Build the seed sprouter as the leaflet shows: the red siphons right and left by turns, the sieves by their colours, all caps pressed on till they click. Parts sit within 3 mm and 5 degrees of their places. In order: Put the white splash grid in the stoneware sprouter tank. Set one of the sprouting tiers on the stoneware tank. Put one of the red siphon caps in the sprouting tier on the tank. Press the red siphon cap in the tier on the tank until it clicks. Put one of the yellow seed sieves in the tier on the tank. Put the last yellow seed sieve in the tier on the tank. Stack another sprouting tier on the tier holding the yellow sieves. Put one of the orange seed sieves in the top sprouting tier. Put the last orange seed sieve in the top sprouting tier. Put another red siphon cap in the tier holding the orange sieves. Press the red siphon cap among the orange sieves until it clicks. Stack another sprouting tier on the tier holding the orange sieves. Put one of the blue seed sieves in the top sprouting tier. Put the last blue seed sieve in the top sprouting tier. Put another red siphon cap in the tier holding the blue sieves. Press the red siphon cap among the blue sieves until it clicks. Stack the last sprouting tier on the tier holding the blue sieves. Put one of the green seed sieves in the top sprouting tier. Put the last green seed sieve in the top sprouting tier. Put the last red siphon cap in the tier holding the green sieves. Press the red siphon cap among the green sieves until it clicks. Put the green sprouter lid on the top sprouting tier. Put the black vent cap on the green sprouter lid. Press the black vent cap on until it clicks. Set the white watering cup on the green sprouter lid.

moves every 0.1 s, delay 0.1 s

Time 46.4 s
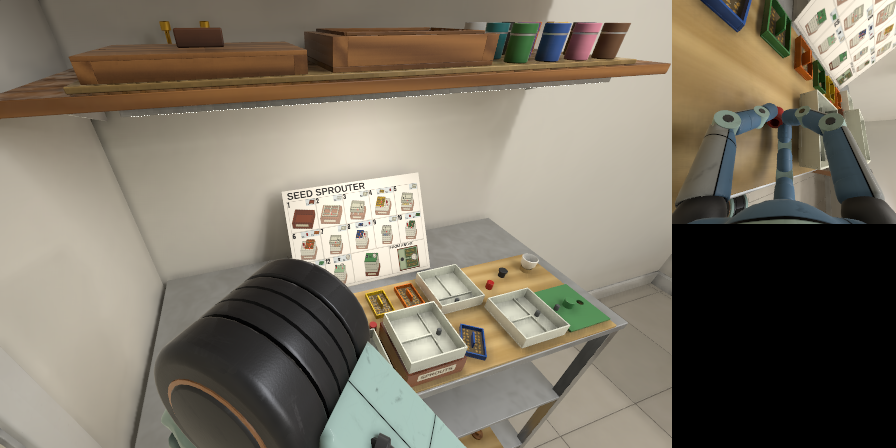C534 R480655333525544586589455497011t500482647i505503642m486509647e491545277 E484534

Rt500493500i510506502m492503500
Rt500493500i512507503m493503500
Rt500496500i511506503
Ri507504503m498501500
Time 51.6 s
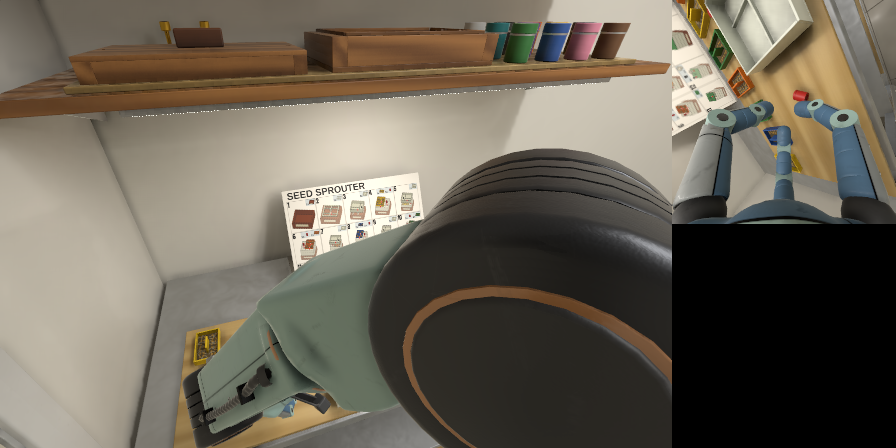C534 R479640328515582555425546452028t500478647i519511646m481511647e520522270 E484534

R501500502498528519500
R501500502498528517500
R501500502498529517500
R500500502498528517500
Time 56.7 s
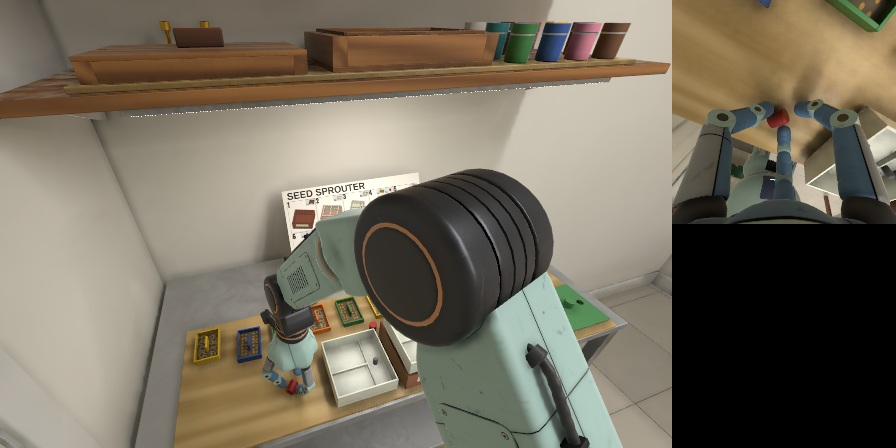C534 R478657336494600494597507524028t500478647i519511646m481511647e520534291 E484534

R500500500499500500500
R500500500t500505500i496498500m504497500
Rt500505500i496498500m505497500
Rt500505500i496498500
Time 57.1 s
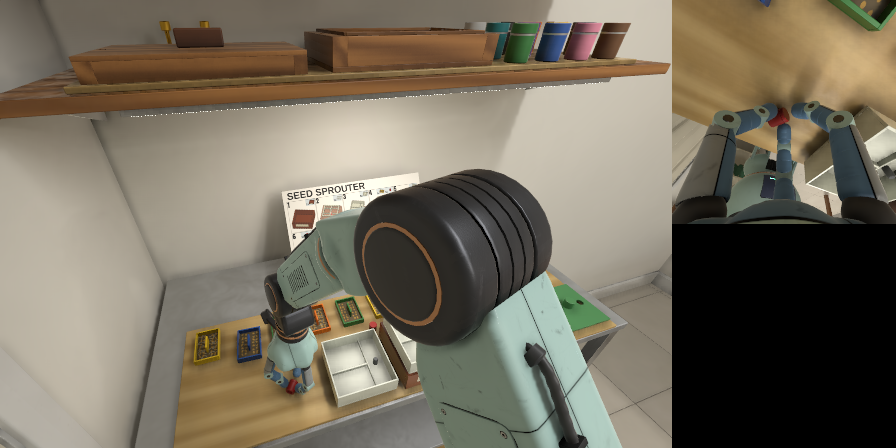C534 R478657336494600493597508524020t500483647i515509646m484509647e520534292 E484534

Rt500500499i496497500m500500499
Rt500499499i496497500m500500499
Ri496497500
Ri495498500
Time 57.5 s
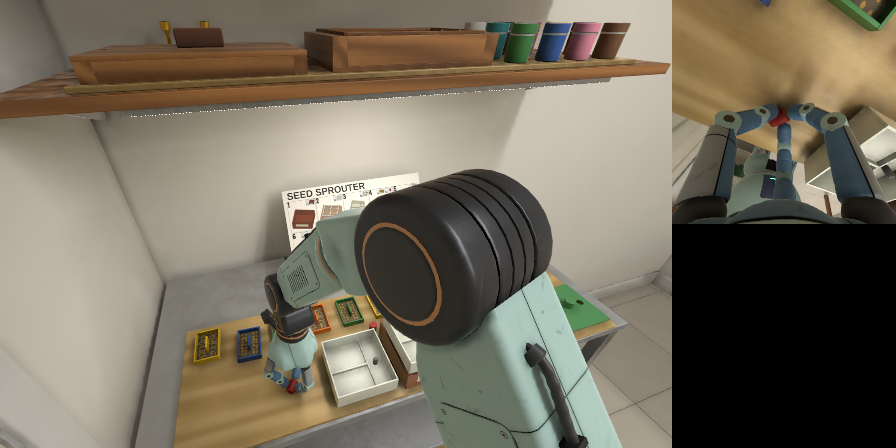C534 R478657336494600493597508524016t500483646i511506647m485509647e520534292 E484534

Ri495498500
Ri495497500
Rt500502499i497498498m503498499
Rt500504499i496498497m505497498
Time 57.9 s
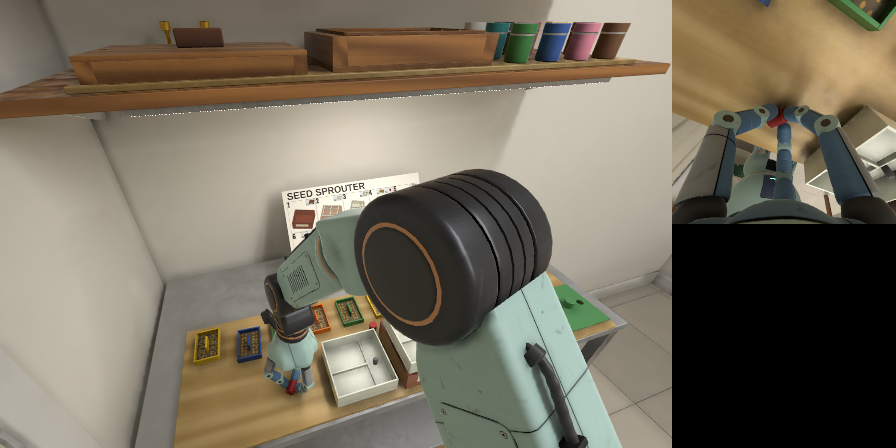C534 R478657336494600493597508524012t500483646i506504647m485509647e520534292 E484534

Rt500503499
Rt500503499i497498498
Rt500504499i496498498m505497498
Rm505496497
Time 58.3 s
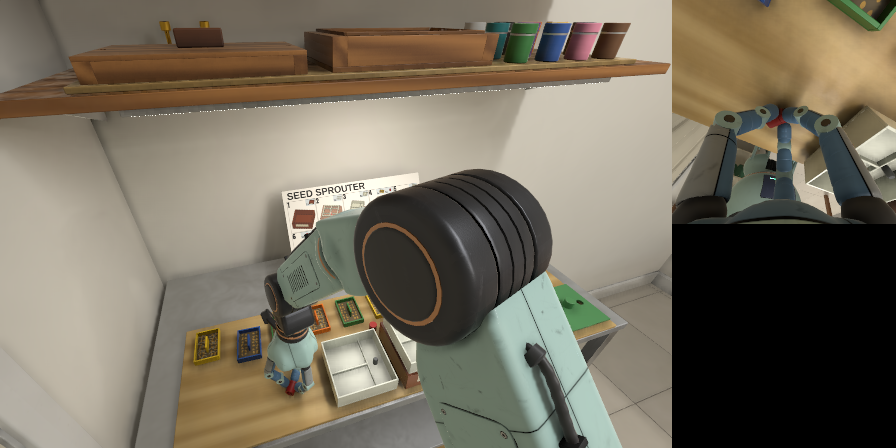C534 R478657336494600493597508524010t500484646i506503646m486509646e520534292 E484534

Rt500504498
R500499500
R500496500
R500493500
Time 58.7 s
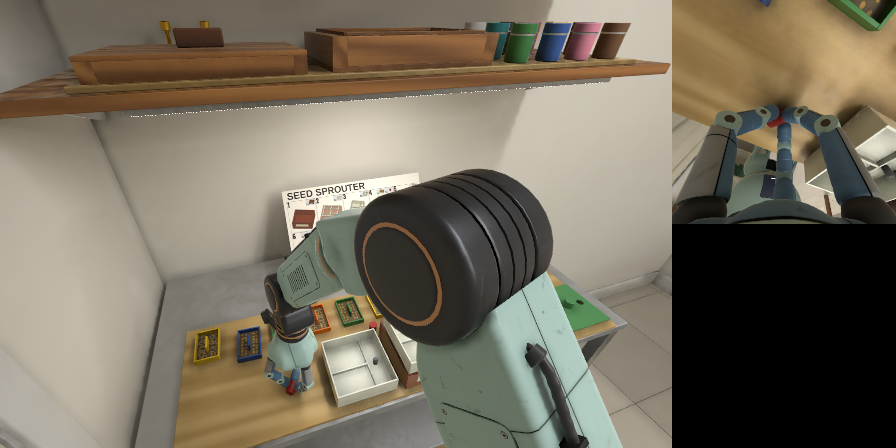C534 R478657336494600493597508524009t500485646i506503646m487508646e520534291 E484534

R501489500
R501486500
R500480500
R499474500
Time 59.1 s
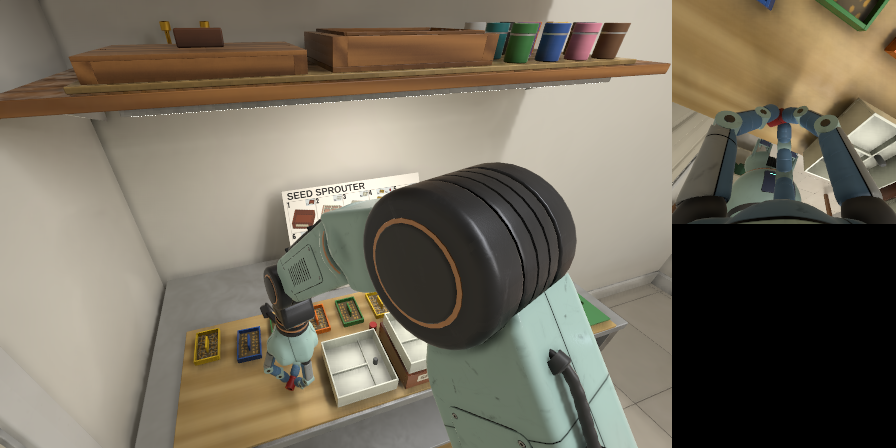C534 R479652336494600493597508524009t500485646i505503646m487508646e522532289 E484534

R500476500
R500482500
R500491500500500500500
hold
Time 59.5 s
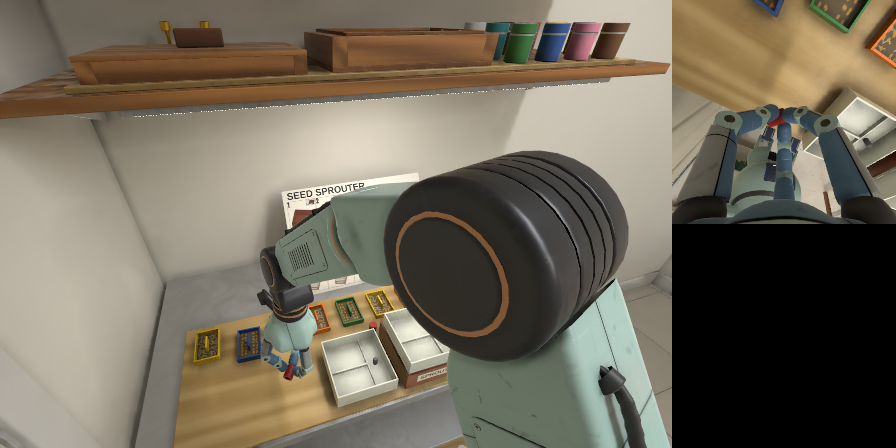C534 R478643336494600494597508524009t500485646i505503646m487508646e525528285 E484534

hold
R500500500
hold
hold
Ri497498498m505497498
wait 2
R498500500500497502500
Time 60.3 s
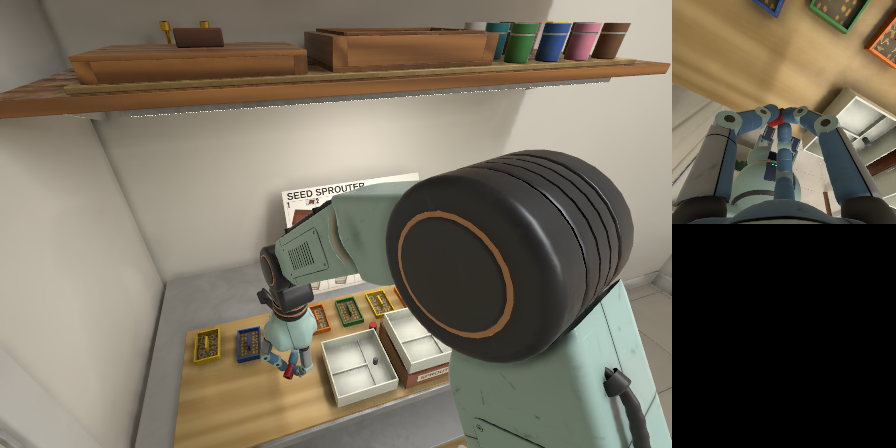C534 R478642336494600494597508524009t500485646i505503646m487508646e525528285 E484534

R496500499500492504500
R494501498500485508500
R491501496501479512500
R489502496502474515500t500504498
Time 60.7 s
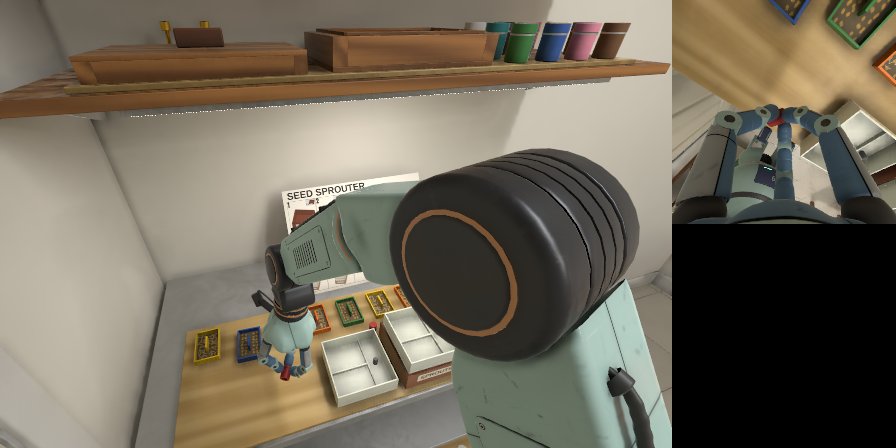C534 R476643336486599492590516539009t500485646i506503646m487508646e525528285 E484534

R488502495503472516500t500505498i496497498m506496497
R487502495505471517500i495497497m507496496
R487502495507471517500t500506497
R488502495508472518500
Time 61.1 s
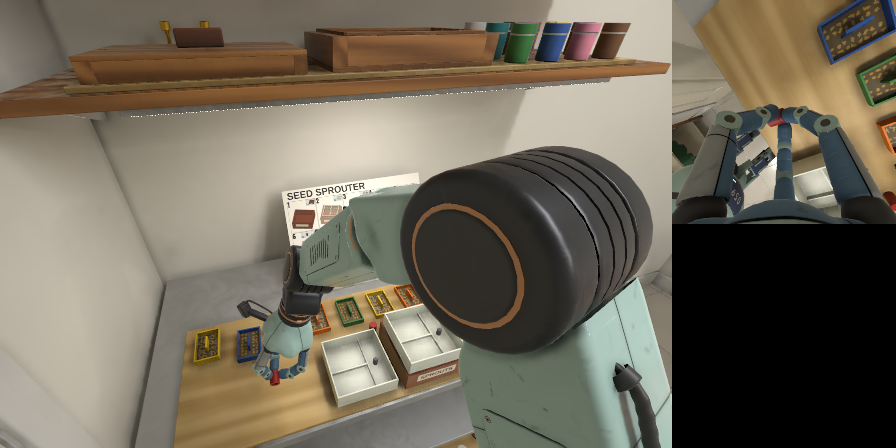C534 R470643334466593488561531573008t500485646i506503646m487508646e527527286 E484534

R488502495509473518500
R487502495511473519500
R486502495513474519500
R487502495514474519500
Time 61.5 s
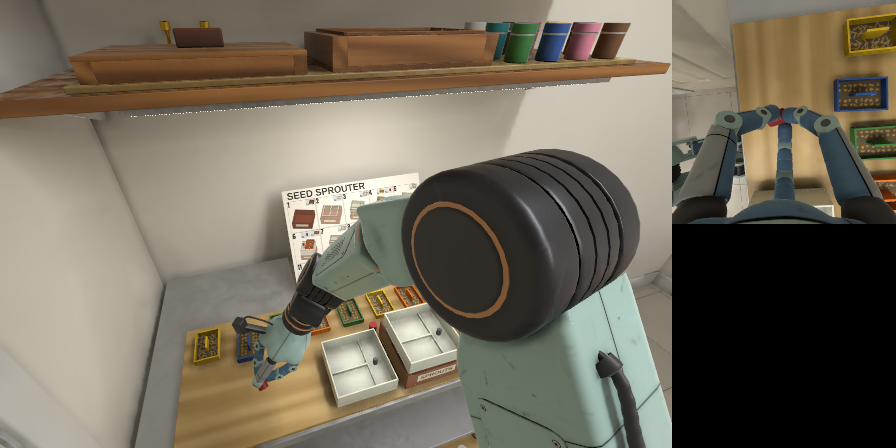C534 R464644331448584485518529594008t500486645i505503646m488509646e528529288 E484534

R487503495515476519500
R487503495517476520500
R487503495518478520500
R487502495519479521500t501505498m505495497
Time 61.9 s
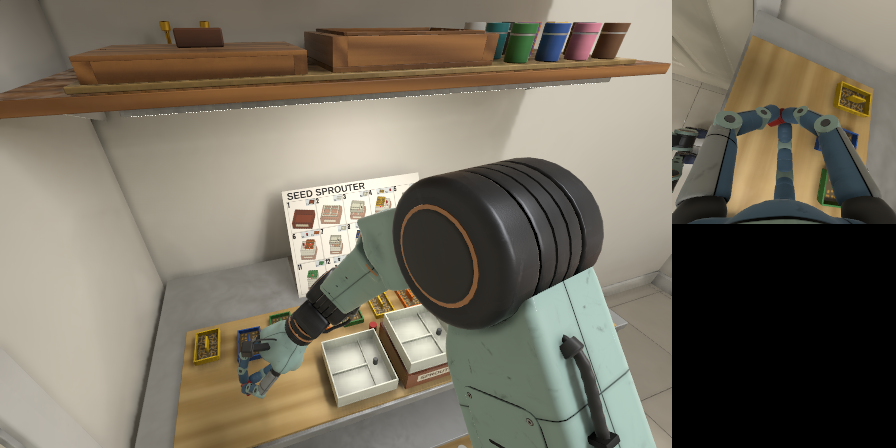C534 R458645329432571482479505598008t500486645i505503646m488509646e527532292 E484534

R487502495520480521500t501504499i496498498m504496498
R487503496519483519500t501505498m505495497
R489505496518486517500t501506497i495497497m506495497
R493512497513490512500t501505498i496498498m505496498
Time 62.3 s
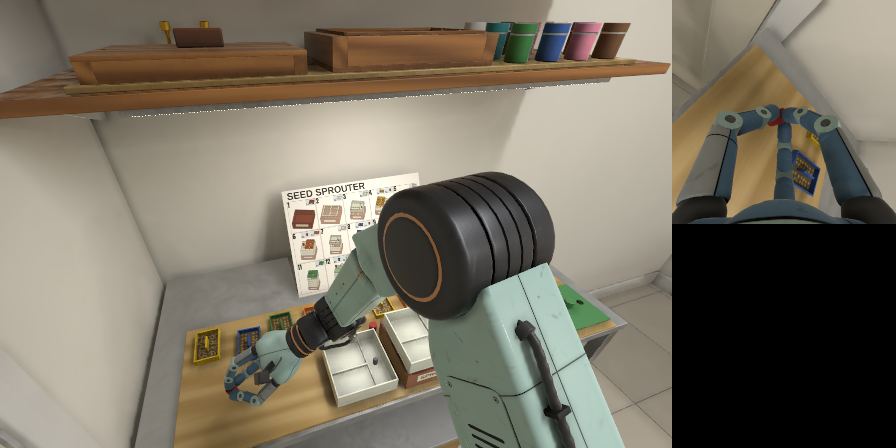C534 R452645327419554479458469585008t500485646i505503646m487508646e525537298 E484534

R496519498508494507500t500503498i497498498m504497498
R498520499503498503500
R499515499
R500511500
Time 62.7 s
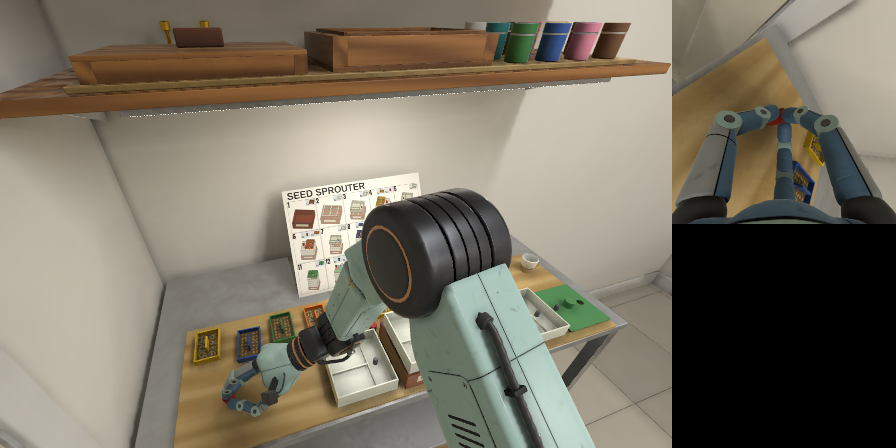C534 R450652326415549478455457578008t500485645i505503646m487508646e523544304 E484534

R500508500t500503499i498499499m503498498
R500505500500500500500t500501500i499500500m501499500
Rt500499500i501501500m499501500
Rt500497500i503502500m497502500
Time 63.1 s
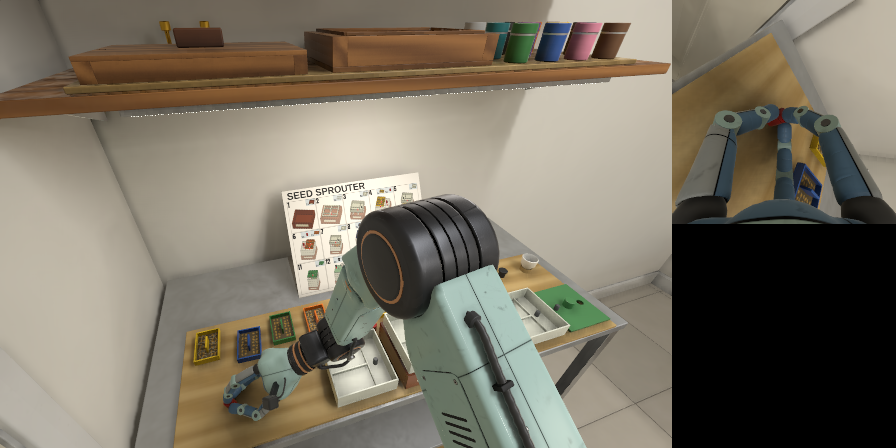C534 R450655326415549478455457578009t500484646i506503646m487509646e522547306 E484534

Rt500495500i505502500m496502500
Rt500490500i515508500m491504500
Rt500494501i513508501m494503501
Ri510506501
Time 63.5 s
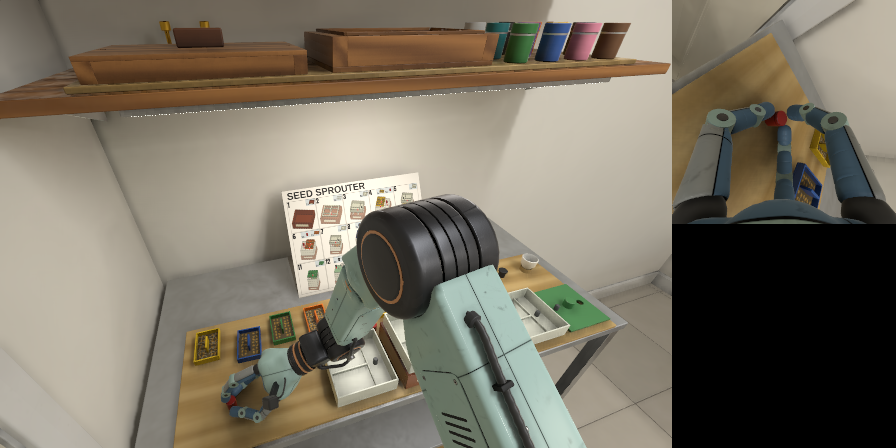C534 R450655326415549478455457578025t500477646i514508646m481512646e522547306 E484534

Rt500499500m499500500
Ri502501500
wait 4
R501499500
R503497501
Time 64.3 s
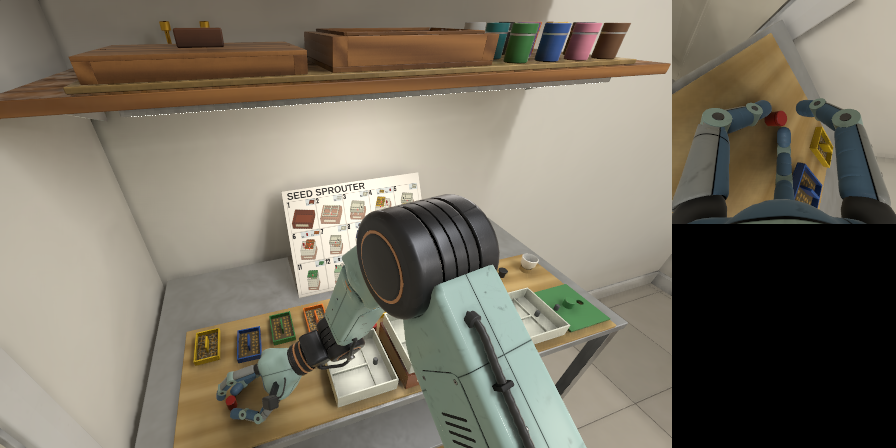C534 R450655326415549478455457578033t500475646i521512646m479512646e522547306 E484534

R506494502
R508491502
R509489502
R509487502
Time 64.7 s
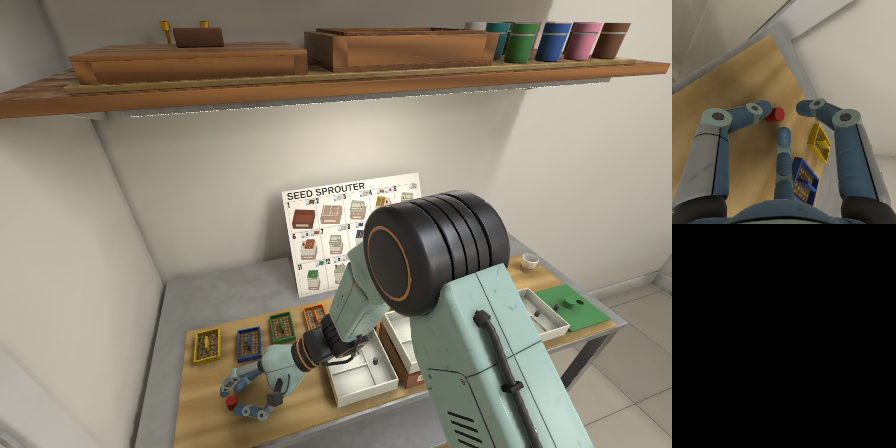C534 R452653327415549478455456578033t500475646i521512646m479512646e524545305 E484534

R508485502
R507481502
R507477502
R505481501
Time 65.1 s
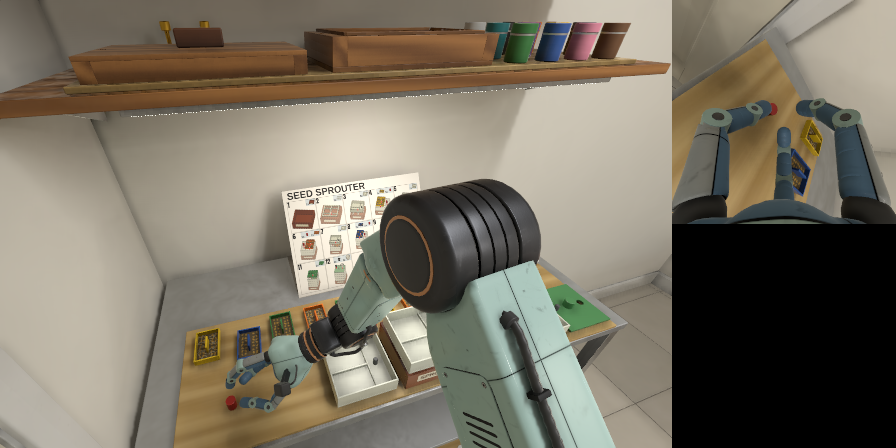C534 R456646328415549478455456578033t500475646i521512646m479512646e527540302 E484534

R503487501
R501493501
hold
hold
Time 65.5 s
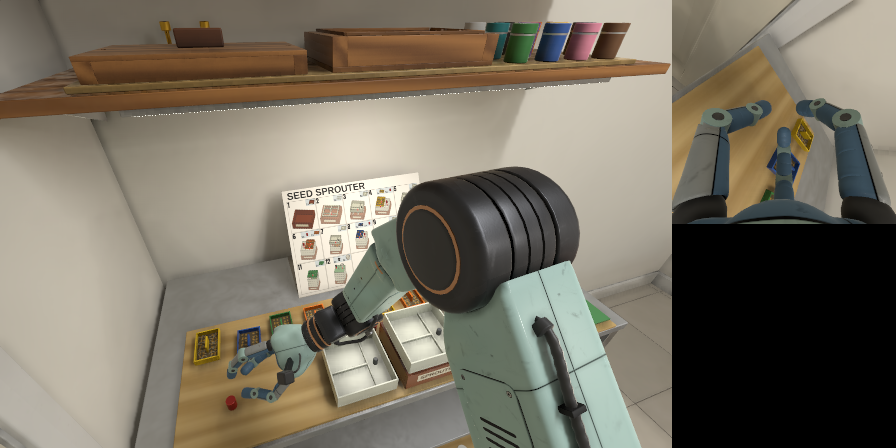C534 R457640328415549478455457578033t500475646i521512646m479512646e529536299 E484534

hold
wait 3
R499500500503499499500t500501500i497498499m503498499
R498500500507497497500t500505498i493496497m507496497
R497499499512493493500t500501500i498499499m502499499
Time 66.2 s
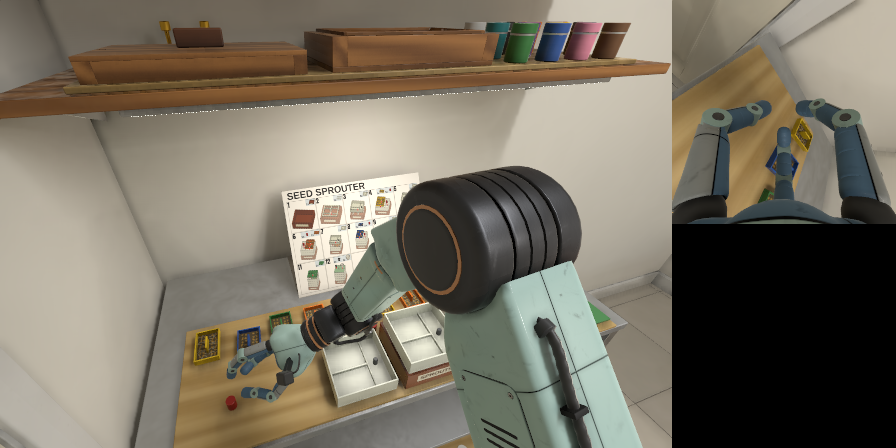C534 R457640328416550479453455576031t500475646i520512646m480511646e529536298 E484534

R495499499517490490500t500503499i495497498m505497498
R493499498520487488500t500498502i504502502m496502502
R492499497522485486500
R492499498522483485500t500498501
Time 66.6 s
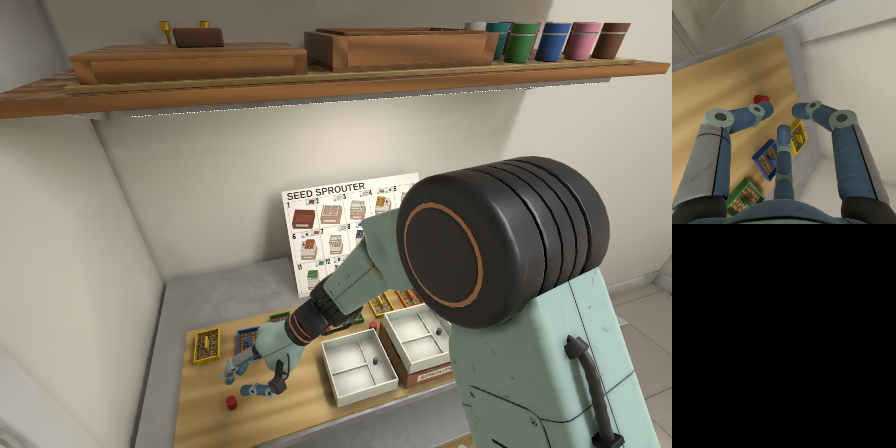C534 R455640328429568481435446553026t500477646i518510645m482510645e528532292 E484534

R493499499520482485500
R492499499518480484500
R491499498518479483500
R492500498516479484500
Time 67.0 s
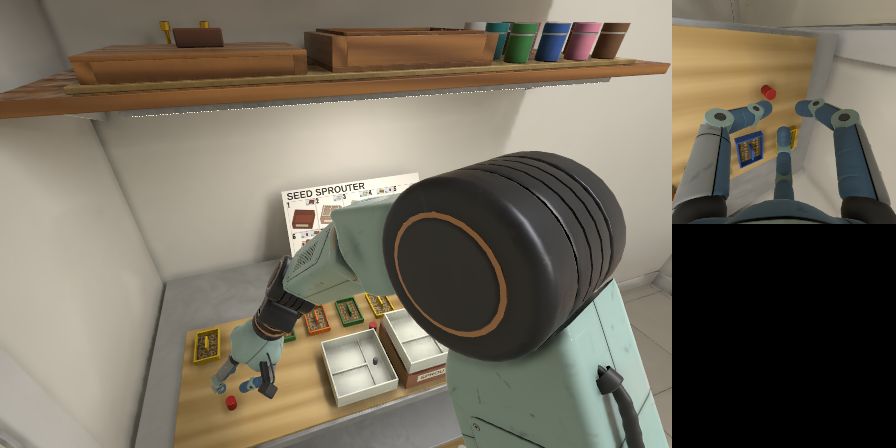C534 R452640327452587487413454515032t500476647i521512647m479512647e524528285 E484534

R492500498514478483500
R492500499513477482500
R492500499511477482500
R493500498509478483500
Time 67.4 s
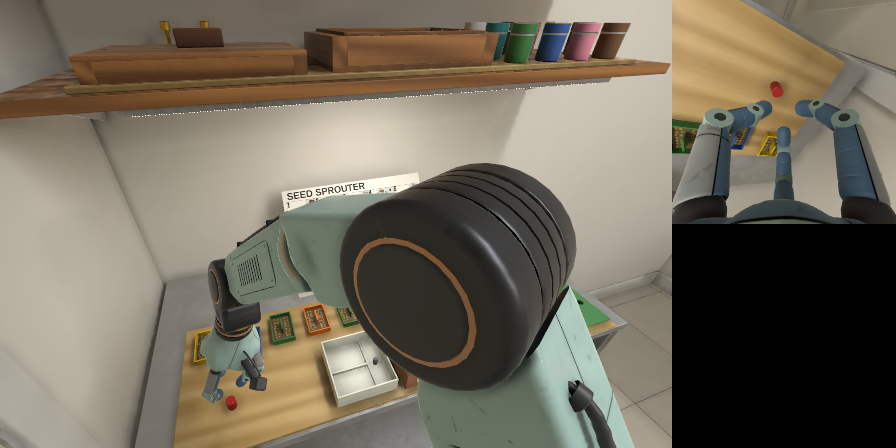C534 R449640326478597494405478477032t500476647i521512647m479512647e518529283 E484534

R494501498507481486500
R496500499504486489500
R498500500502492493500
R499500500501496497500
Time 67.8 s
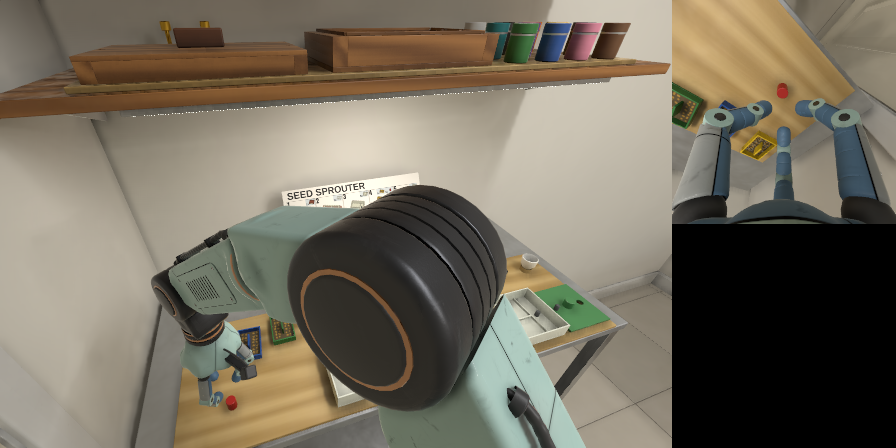C534 R448640326498600500412498453032t500476647i521512647m479512647e510533282 E484534

hold
hold
hold
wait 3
R501506499
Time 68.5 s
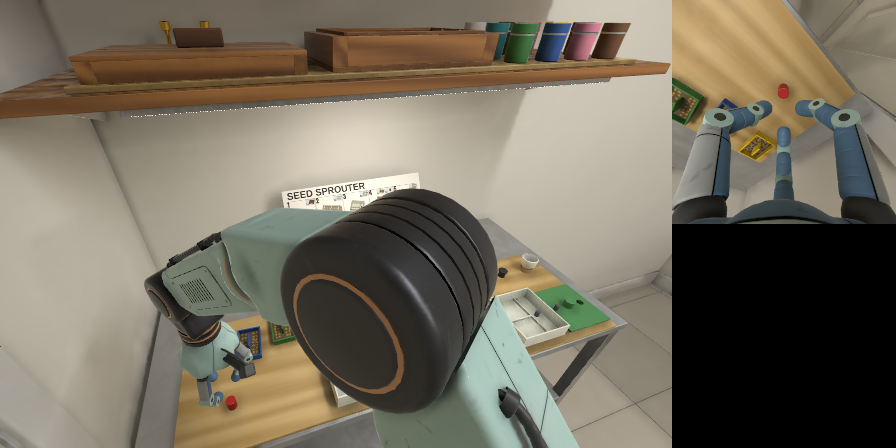C534 R448641326500600500413500451032t500476647i521512647m479512647e509534282 E484534

R502513499500500499500
R503521499
R502526499
R501525499
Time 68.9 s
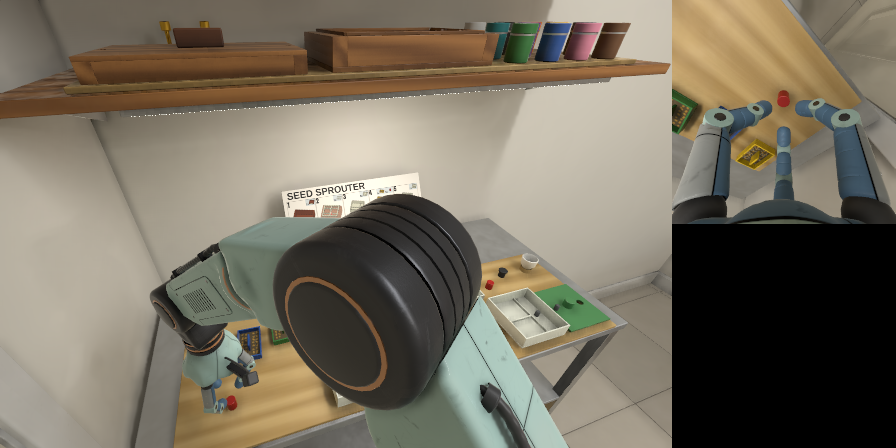C534 R448646326500600500413500451032t500476647i521512647m479512647e507535284 E484534

R500520500
R501515500
R500510500
R500506500
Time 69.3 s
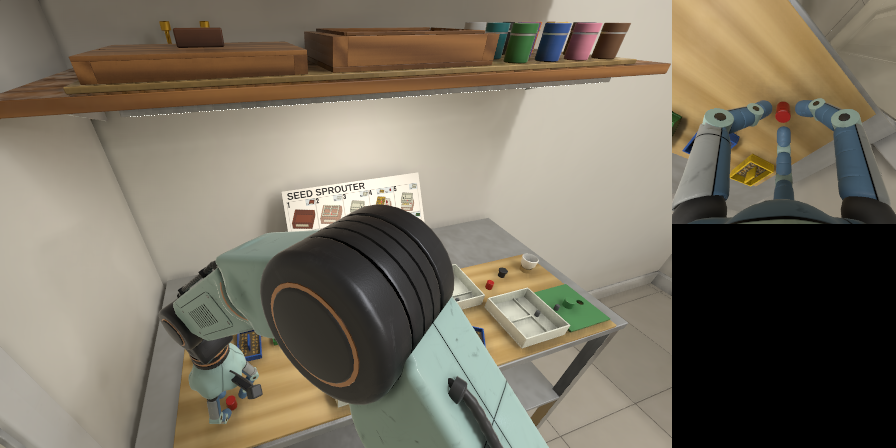C534 R449655325501600500413501451032t500476647i521512647m479512647e505539286 E484534

hold
hold
Rt500505500i496498500m504498500
hold
Rt500505500i495498500m505498500
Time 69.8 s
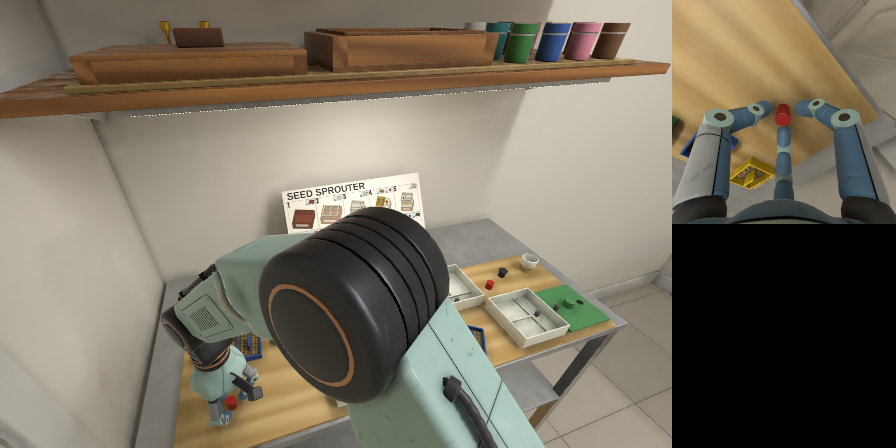C534 R449656325500600500413500451030t500477647i520511647m480511647e504539286 E484534

Rt500505500i495498500m505498500
Rt500505500i496497500m504497500
Rt500505500i496497500m504497500
Rt500501500i495497500m500499500
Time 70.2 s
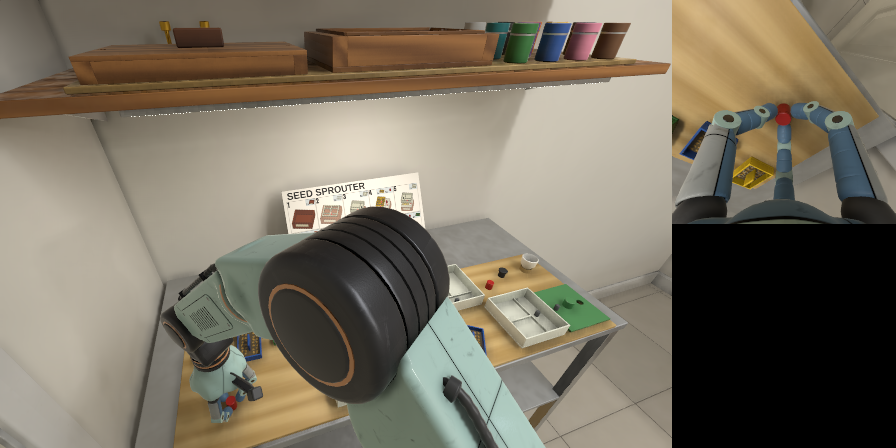C534 R449656325500600500413500451018t500483647i515509647m485509647e504539286 E484534

Rt500502499i498499499m503498499
Rt500505497i494497496m507496496
Rt500508497i493496496m510494495
Rt500507497i493496496
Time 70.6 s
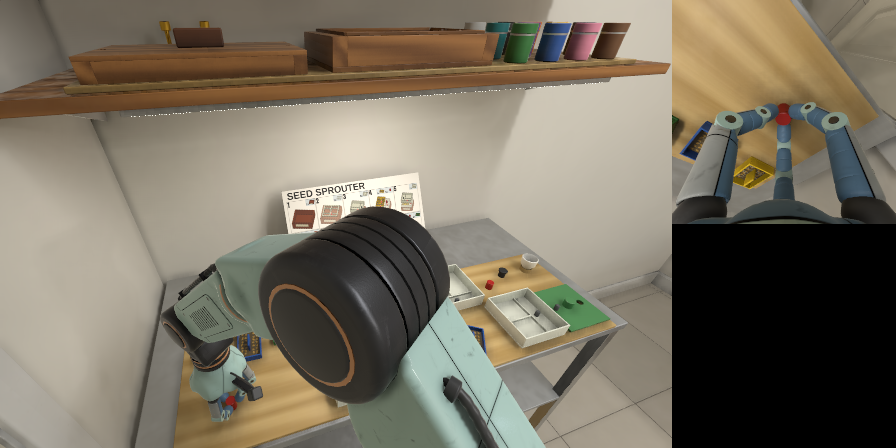C534 R449656325500600500413500451015t500484647i513508647m486508647e504539286 E484534

hold
R500499500m508495496
R500494500
R500486500
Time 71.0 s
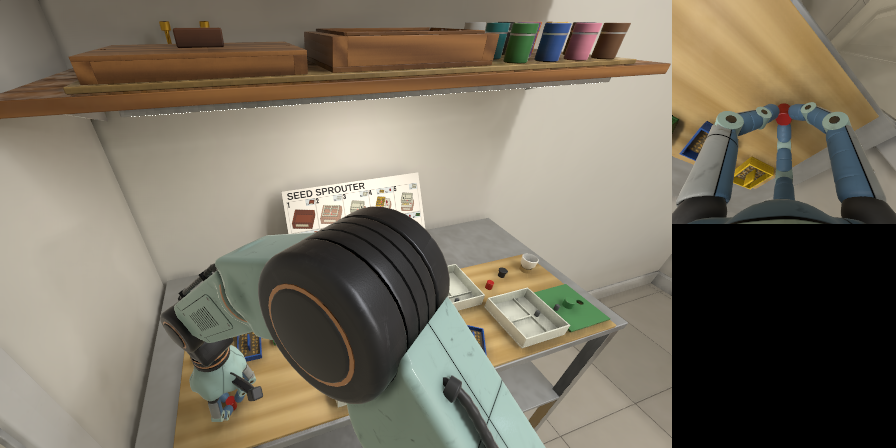C534 R449656325500600500413500451014t500485647i513507646m486508647e504539286 E484534

R500475500
R500467500
R500470500
R500479500
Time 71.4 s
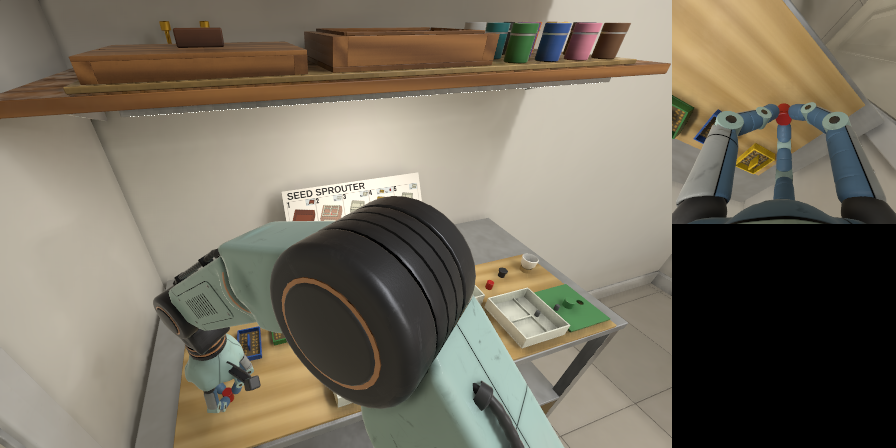C534 R449647325500600500413500451014t500485647i513507646m486508647e508535284 E484534

R499489500
R500497500
hold
hold
R506499502500502500500
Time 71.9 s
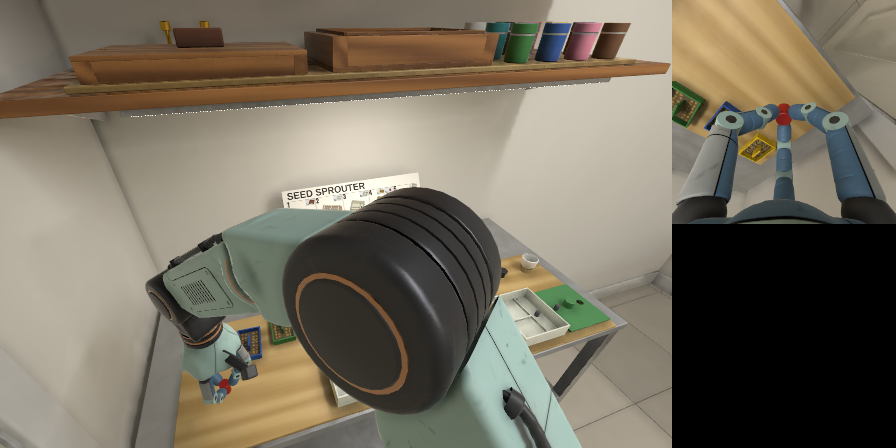C534 R449641325500600500413500451014t500485647i513507646m486508647e509533282 E484534

R515498505500504500500
R528496509500508500500
R540494512500513500500
R549492514500515500500
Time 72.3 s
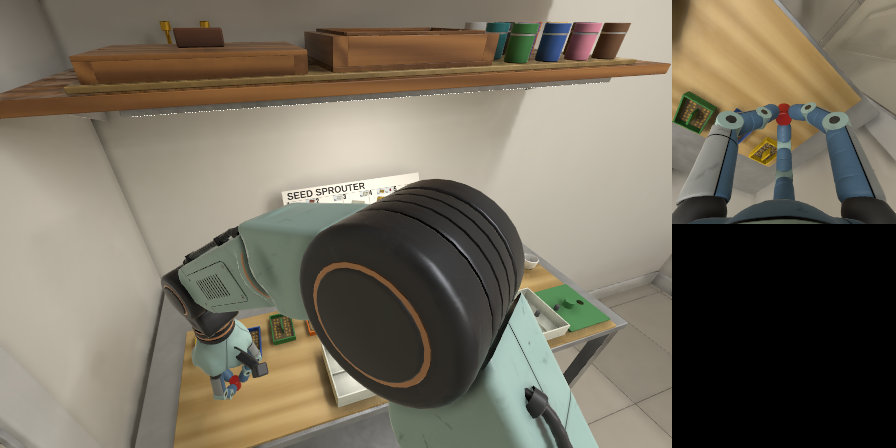C534 R455640328500600500410500457014t500485647i513507646m486508647e513531282 E484534

R553491516501516499500
R554492516501516499500i493495496m509494495
R554492516500517499500t500507497i492495496m510493495
R555492517500517499500t500508496i491494495m511493494
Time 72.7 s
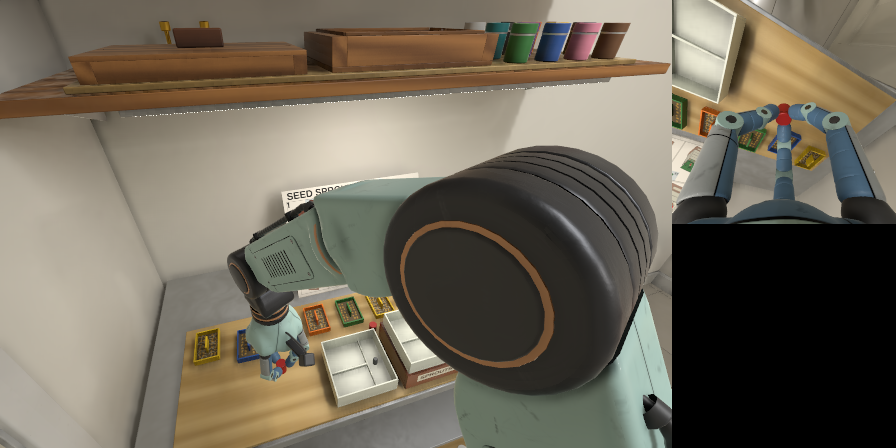C534 R477637334500600501402500479014t500485647i513507646m486508647e525525280 E484534

R554492517500517499500t500509496i490494495
R554493516501517499500
R554494516501517499500m511492494
R553495516500516499500
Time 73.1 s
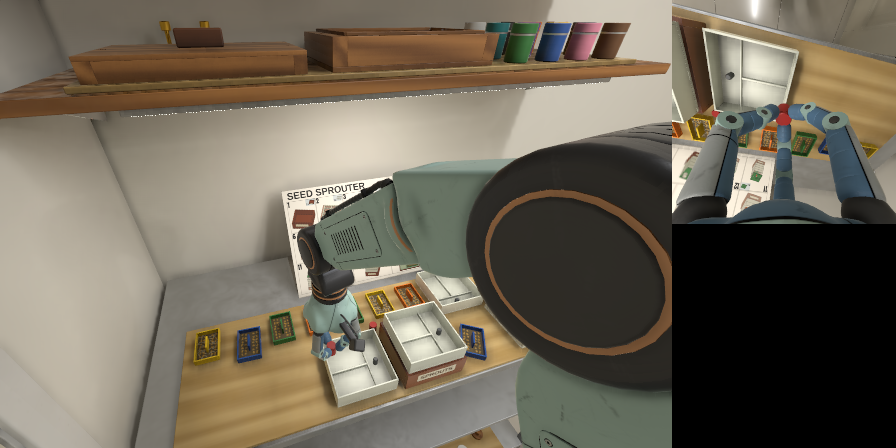C534 R501633341501600501400501505014t500485646i513507646m487508647e535521278 E484534

R555495517500517499500
R555497517501517499500
R555498517501517499500
R554499517500516499500
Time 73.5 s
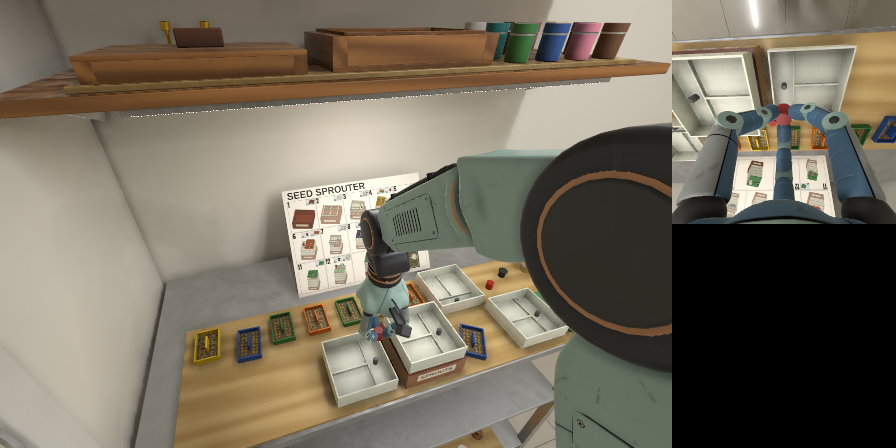C534 R522631348501600501404501527014t500485647i513507646m486508647e542520277 E484534

R554500517500517499500
R550500515501516499500
R545500513501514499500
R533500510500510499500
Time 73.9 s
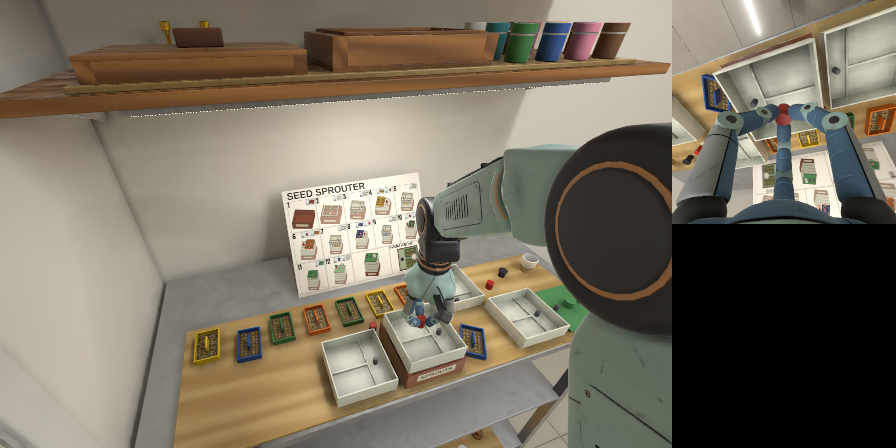C534 R548631355501600501415501553014t500485647i513507646m486508647e547521281 E484534

R519500507500506499500t500508497i492496496m510494495
R509500503t500507497i493496497m508494496
Rt500506497i494497497m508495496
hold
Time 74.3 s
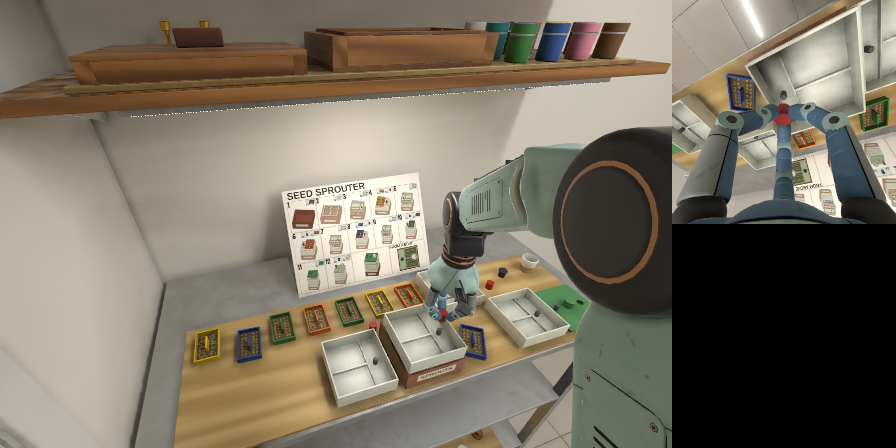C534 R558631359502600501421501562014t500485647i513507646m486508647e550523284 E484534

hold
hold
hold
hold
R500507500
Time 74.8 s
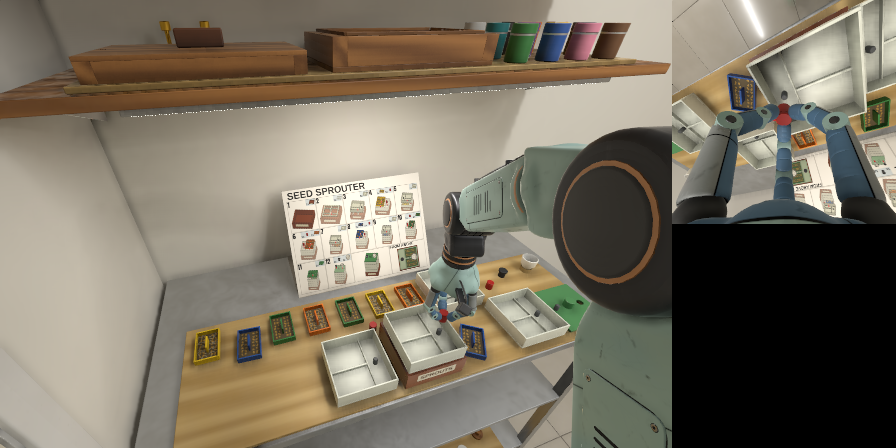C534 R559631359502600501421501561014t500485646i513507646m486508647e550523284 E484534

R500513500500501501500
R500518500
R500519500
R500517500
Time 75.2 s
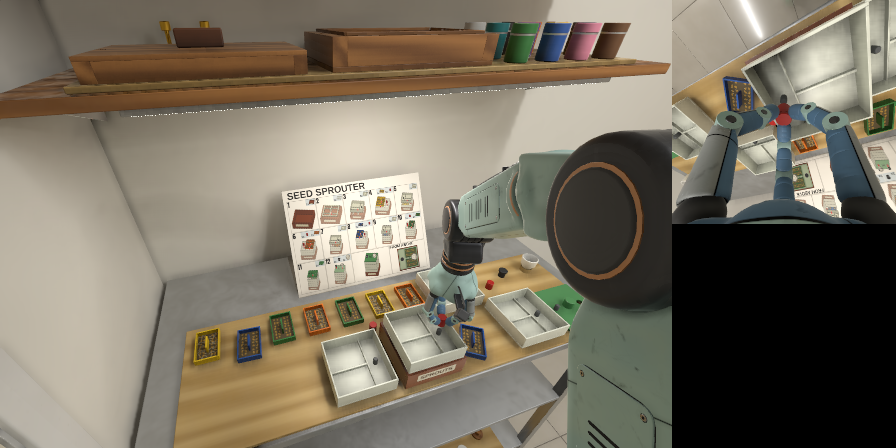C534 R559636358502600501422501562014t500485646i513507646m486508647e550524286 E484534

R500511500t500505498i495497498m506496497
R500505500t500502499i498499499m502499499
Rt500499500i501501500m499501500
Rt500497500i502501500m498501500
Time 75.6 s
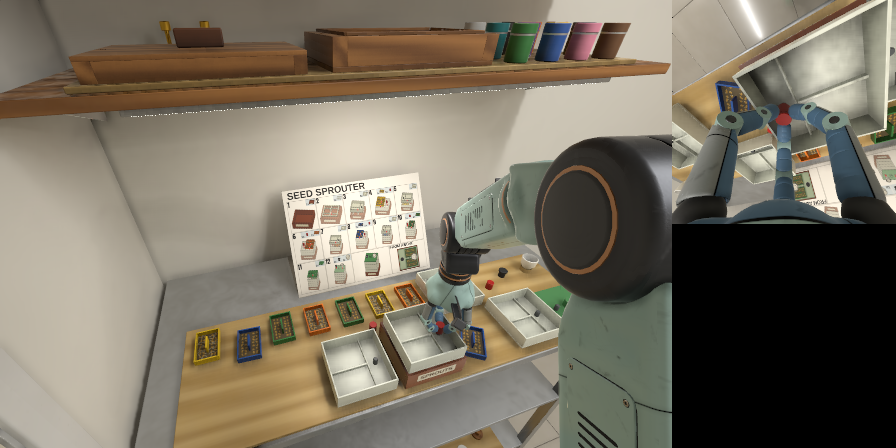C534 R558641358502600501422501562015t500485647i513508647m486508647e550526289 E484534

hold
hold
Rt500497500i503502500m497501500
R500499500i503502500
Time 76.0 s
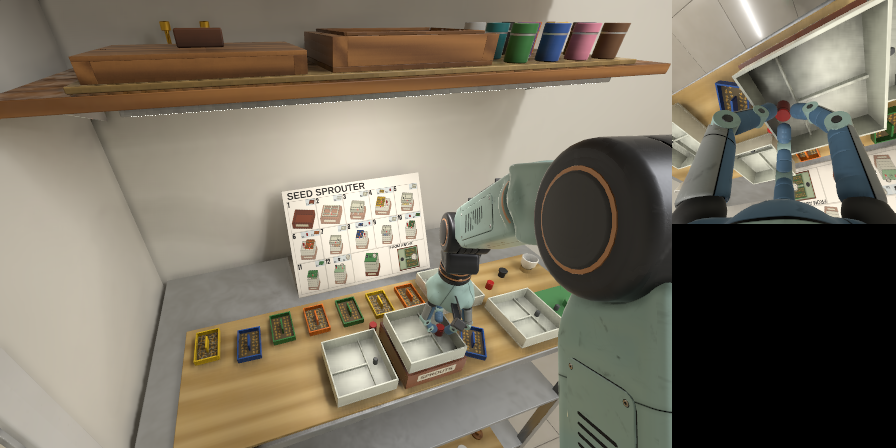C534 R558641359502600501422501562019t500482647i515509647m484509647e550526289 E484534

R499498500
R499497500
R500497500
R500497499
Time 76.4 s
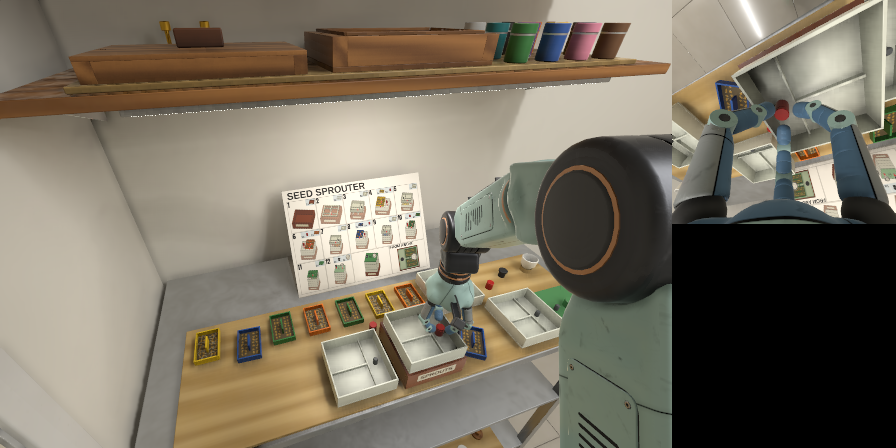C534 R558640359502600501422501562025t500479647i518510647m482510647e550525288 E484534

hold
R499499500
hold
R500500500
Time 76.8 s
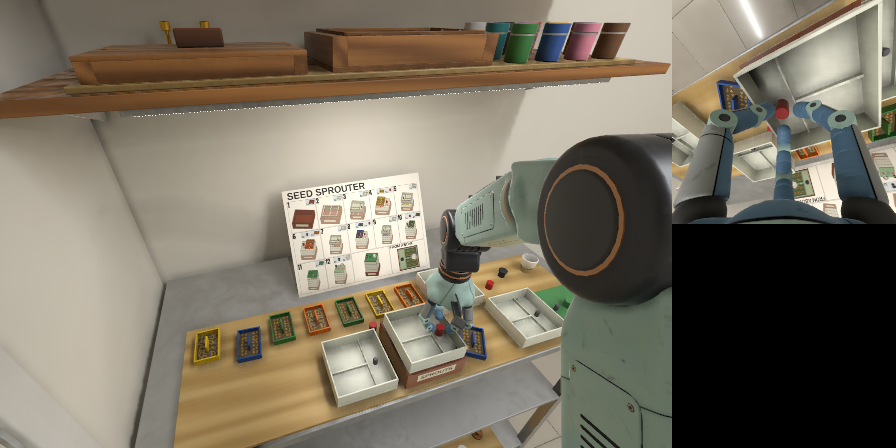C534 R558639358502600501422501562025t500479647i518510647m482510647e550525288 E484534

hold
R501499500
R501497500
R502495499499500501500t500505500i495497500m505497500
R501496499
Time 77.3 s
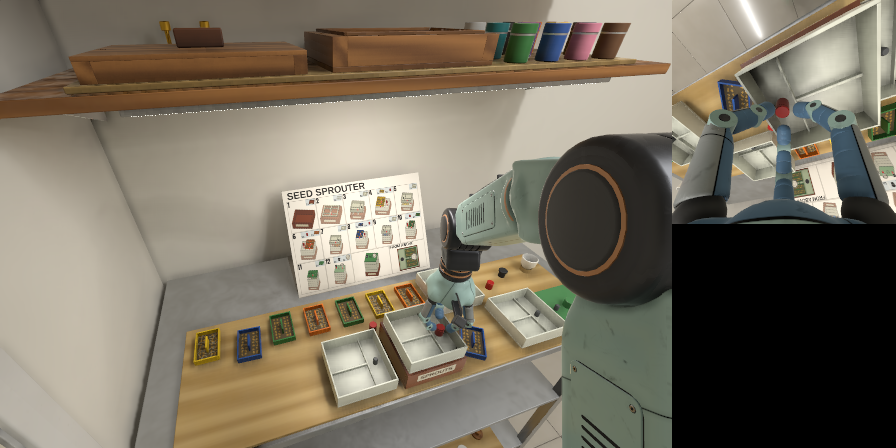C534 R558638358501600501422501562025t500480647i518510647m482510647e550525288 E484534

R500498500499500501500t500505500m505497500
R500500500t500505500i495497500m506497500
Rt500505500i495497500m505497500
Rt500505500i495497500m506497500
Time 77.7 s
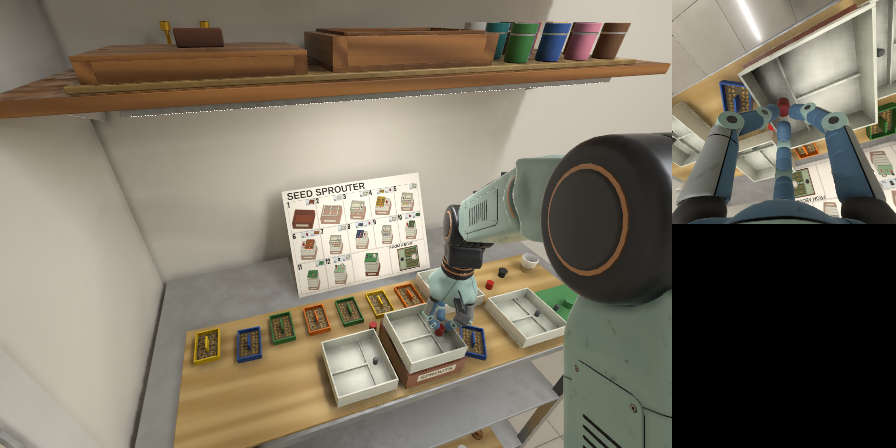C534 R559638358500600500422500562011t500486647i512507647m488507647e551525288 E484534

Rt500505500i495497499m506497499
R500504500t500505500i495497499m506497499
R500509500t500505500i495497500
R500513500t500502499i497498499m504498498
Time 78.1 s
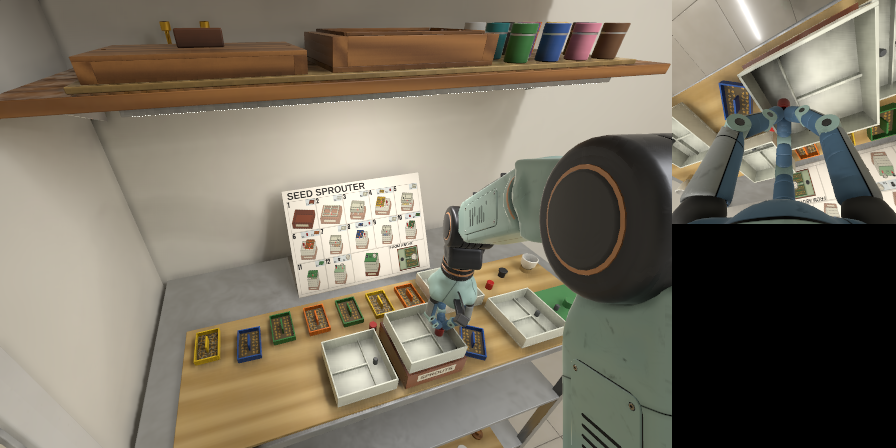C534 R559639358500600500422500562000t500492647i507504647m493504647e551525288 E484534

R500515500t500505498i494497497m506496497
R500520500t500505497
R501523499t500507497i492497496m508496496
Ri491496496m509496496
